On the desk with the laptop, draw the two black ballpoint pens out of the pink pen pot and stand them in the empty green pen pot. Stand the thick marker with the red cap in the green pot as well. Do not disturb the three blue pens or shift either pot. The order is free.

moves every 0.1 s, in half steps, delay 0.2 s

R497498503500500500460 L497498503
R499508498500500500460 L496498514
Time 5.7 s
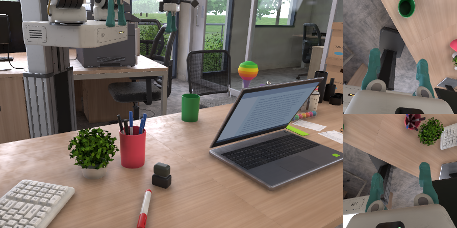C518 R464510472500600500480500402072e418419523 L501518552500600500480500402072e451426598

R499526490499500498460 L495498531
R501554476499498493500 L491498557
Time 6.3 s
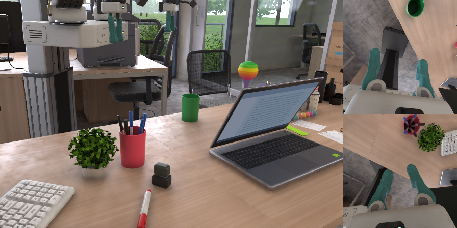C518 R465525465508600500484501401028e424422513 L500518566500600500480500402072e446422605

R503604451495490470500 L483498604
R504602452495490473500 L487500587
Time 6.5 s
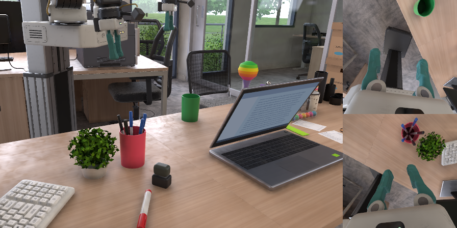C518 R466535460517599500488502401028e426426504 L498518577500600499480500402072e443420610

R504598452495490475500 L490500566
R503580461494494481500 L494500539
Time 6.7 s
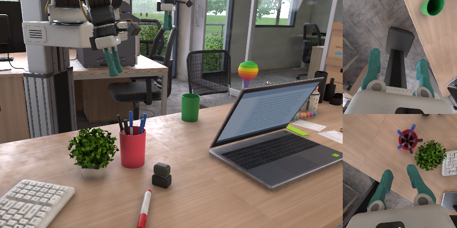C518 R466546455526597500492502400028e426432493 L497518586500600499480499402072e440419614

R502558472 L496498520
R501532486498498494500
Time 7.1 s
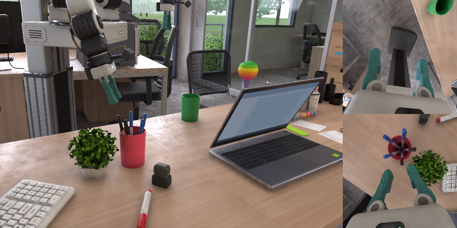C518 R467559449534594499495501400028e422443480 L496518591500600500480500402072e438419615

hold
hold
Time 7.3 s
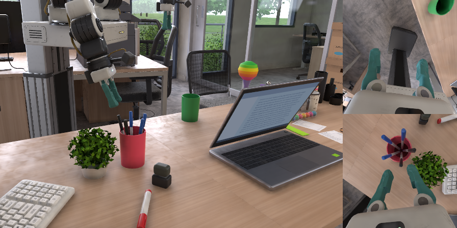C518 R467559449534594499496500400028e421444480 L496518591500600500480500402072e438419615

hold
hold
R497494503 L498498504
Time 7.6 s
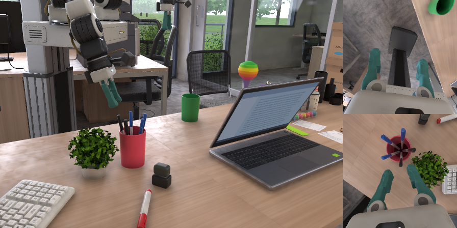C518 R467559448534594499495500400028e421444480 L496518591500600500480500402072e438419615

L497498505
hold
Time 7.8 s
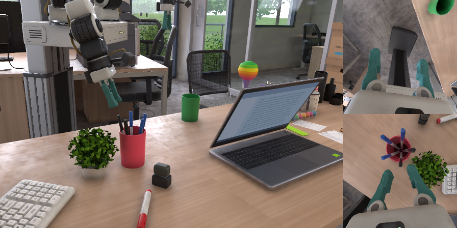C518 R467559448534594499495500400028e421444480 L496517591500600500480500402072e438419615

R498498504
hold
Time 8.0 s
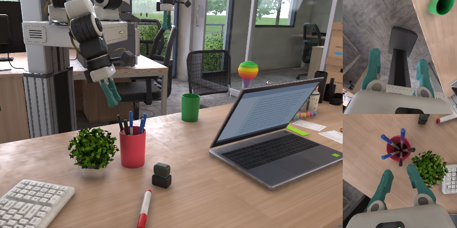C518 R467559448534594499495500400028e421443480 L496517591500600500480500402072e438419615

hold
R503508500
R506522500
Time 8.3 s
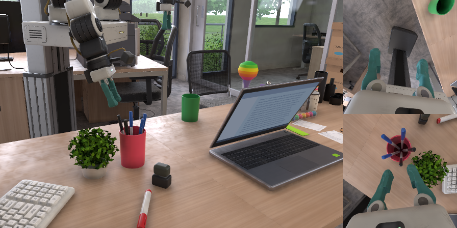C518 R466559449534594499495500400028e421443480 L496517591500600500480500402072e438419615

R511544501499500498500
R514556498
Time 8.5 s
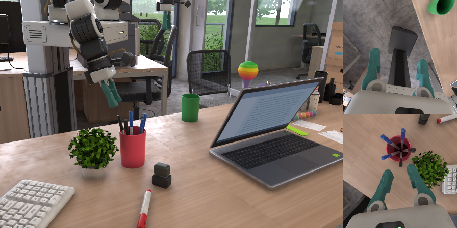C518 R467561448534594499495500400028e422445479 L496517591500600500480500402072e438419615

R513554500
R508542501
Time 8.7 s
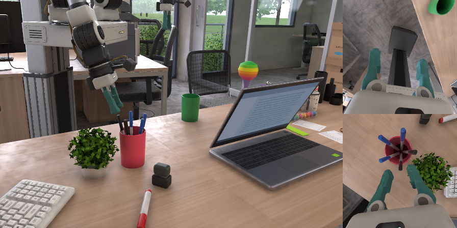C518 R469567448535594499496500400028e422450476 L496517591500600500480500402072e438419615

R505526503
R504514505
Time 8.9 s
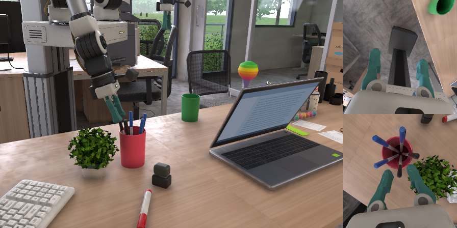C518 R470572448535594499496500400028e423454473 L496517591500600500480500402072e438419615

hold
hold
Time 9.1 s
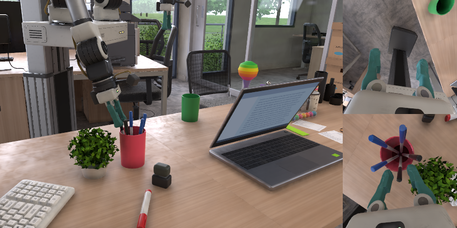C518 R470574448535594498495500400028e424456473 L496517591500600500480500402072e438419615

R498498501
R498498501500500500472
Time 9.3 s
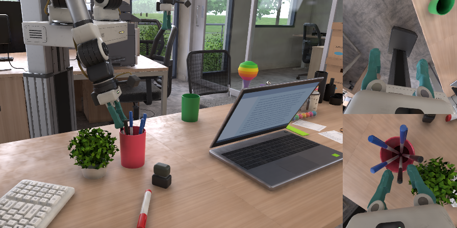C518 R470574448535594498495500400028e424456473 L496517591500600500480500402072e438419615

hold
hold
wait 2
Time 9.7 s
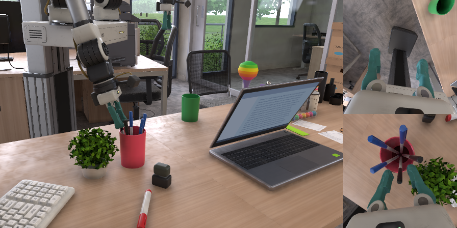C518 R471574448535594498495500400028e424456473 L496517591500600500480500402072e438419615

hold
hold
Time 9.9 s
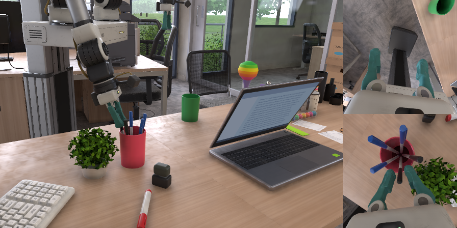C518 R471574448535594498495500400008e424456473 L496517591500600500480500402072e438419615

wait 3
R498478501
R498456501
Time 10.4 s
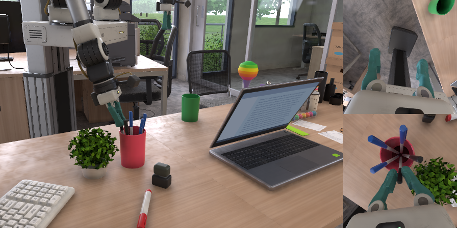C518 R471574448535594498495500400007e424456473 L496517591500600500480500402072e438419615

R500424503
R502402509
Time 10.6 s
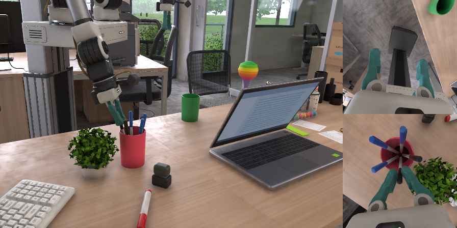C518 R470570448535594498495500400007e424453474 L496517591500600500480500402072e438419615

R508390519
R517388533
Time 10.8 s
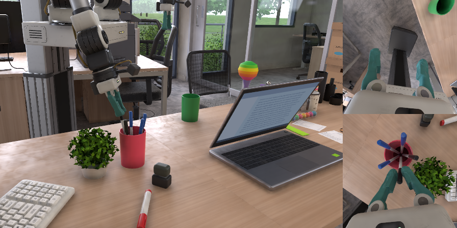C518 R471561448535594498495499400007e423446479 L496517591500600500480500402072e438419615

R530398551
R537406565
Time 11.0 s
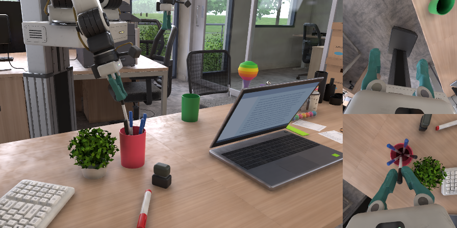C518 R472550451535594498495499400007e424438486 L496517591500600500480500402072e438419615

R545418577501500502500
R548428585
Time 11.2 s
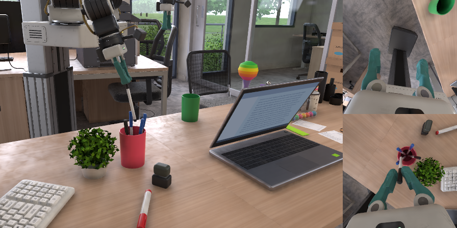C518 R476541457535594498495499400007e424431494 L496517591500600500480500402072e438419615

R552438589500500503500
R553446594
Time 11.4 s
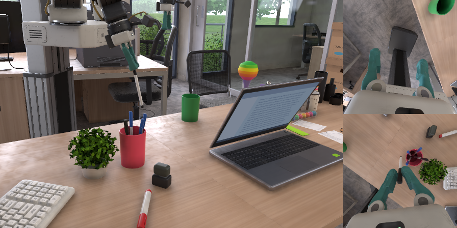C518 R481534465534594498495499400007e426427502 L496517591500600500480500402072e438419615

R556454597500500503500
R556460600500500503500
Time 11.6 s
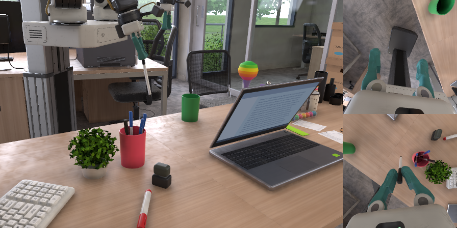C518 R486529473533594497495499400007e427424510 L496517591500600500480500402072e438419615

R554468604498500504500
R552476605
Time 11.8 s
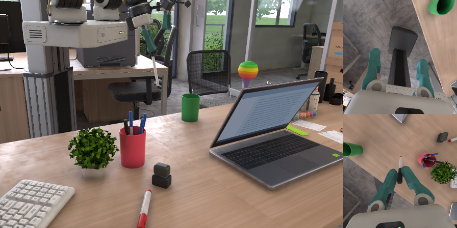C518 R492525483532595497494498400007e427422516 L496517591500600500480500402072e438419615

R551488606498502501500
R548500609498502501500
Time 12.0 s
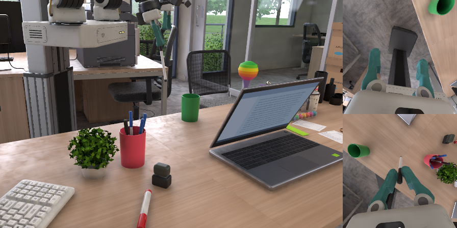C518 R498522493531595496494498400007e428421520 L496517591500600500480500402072e438419615

R542516608500502503500
R538530607
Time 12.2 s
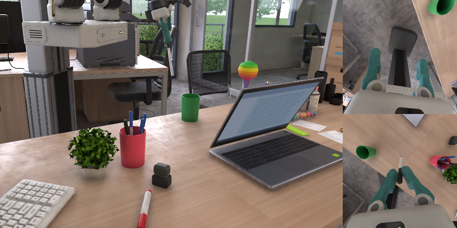C518 R503522503530595495494497400007e430421523 L496517591500600500480500402072e438419615

R533544603500500503500
R529550602498500501500
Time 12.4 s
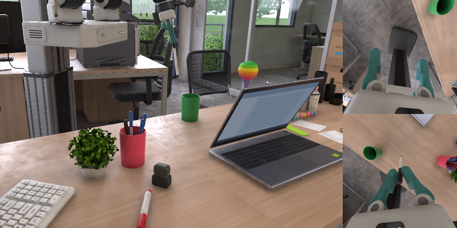C518 R507525514529596495493497400007e435423524 L496517591500600500480500402072e438419615

R529554602498502501500
R527554600
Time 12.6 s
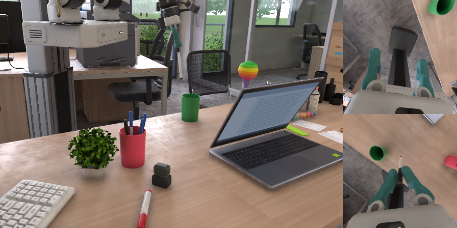C518 R511530524528596494494496400007e441425527 L496517591500600500480500402072e438419615

R526552596
R524548587500500500500
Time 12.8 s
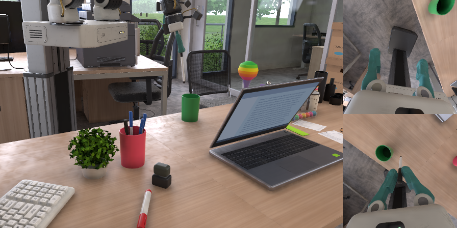C518 R514536534527596494493496400007e447428532 L496517591500600500480500402072e438419615

R519538568
R512526548
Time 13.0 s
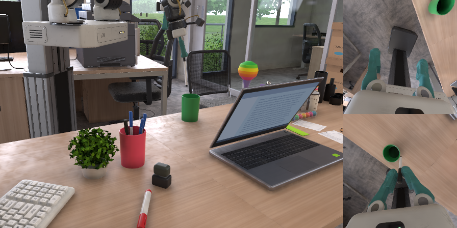C518 R517541542527596493493495400007e451432537 L496517592500600500480500402072e438419615

R505512522
hold
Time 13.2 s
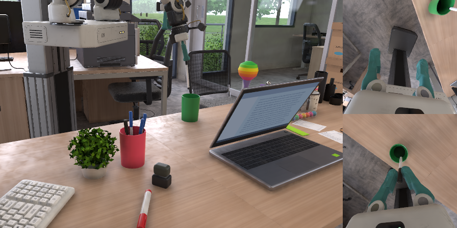C518 R518544548527596493493495400007e454434541 L496517592500600500480500402072e438419615

hold
R497498500
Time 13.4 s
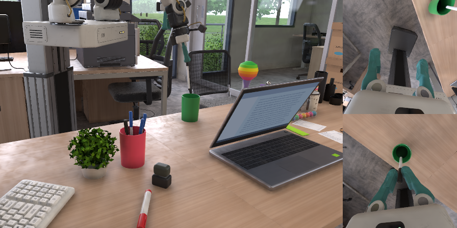C518 R519545549527596494493495400007e455435541 L496517592500600500480500402072e438419615

hold
R497506500
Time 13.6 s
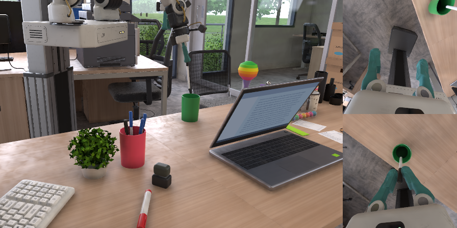C518 R519545549527596494493496400007e455435541 L496517591500600500480500402072e438419615

R499520498
R499542498
R499566498498500501500
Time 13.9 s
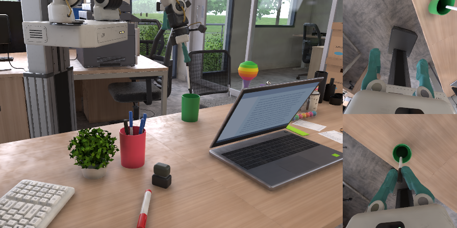C518 R519546549527596494493496400007e456436542 L496517592500600500480500402072e438419615

R497584500
R496594498
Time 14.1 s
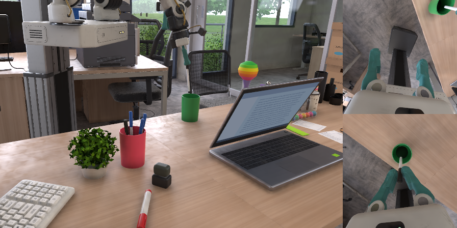C518 R519550549526596494493495400007e459440543 L496517591500600500480500402072e438419615

R496584498
R497568500
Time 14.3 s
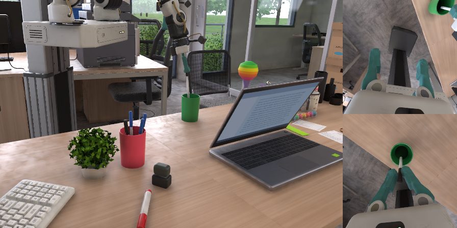C518 R519559549526596493493495400007e463446546 L496517591500600500480500402072e438419615

R497546500
R497528500
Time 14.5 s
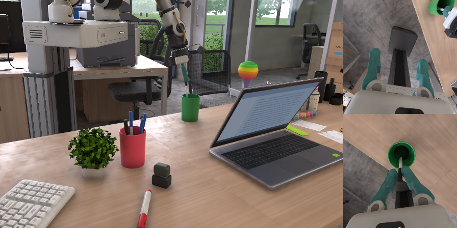C518 R519568549526596493493495400007e467451548 L496517592500600500480500402072e438419615

R497512500500500500521
hold
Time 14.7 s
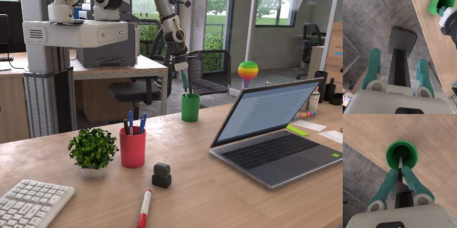C518 R519572549526596493493495400007e468453549 L496517592500600500480500402072e438419615

R499500498
hold
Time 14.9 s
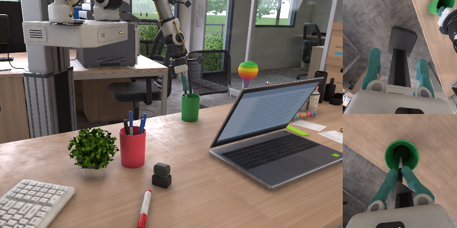C518 R518573549526596493493495400007e468454549 L496517592500600500480500402072e438419615

hold
hold
